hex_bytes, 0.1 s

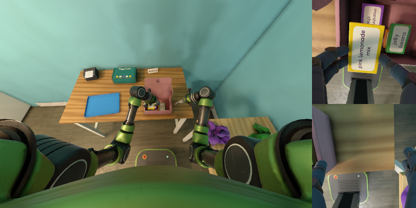R 232 728 408, -1 97 24, 100 0 3, 126, tips 0 -75 145, 12 74 147, -12 74 146. L -38 725 394, 0 99 14, 100 0 2, 49, tips 0 33 145, 12 -33 146, -12 -33 146. Base. Head 0 61. Camera 848, 0 87 49, 100 0 0

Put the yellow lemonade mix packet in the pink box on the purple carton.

80080080080080080000780080080080080080080080080087F8048AB800800800B9E800800800800800800800800800800800800800800
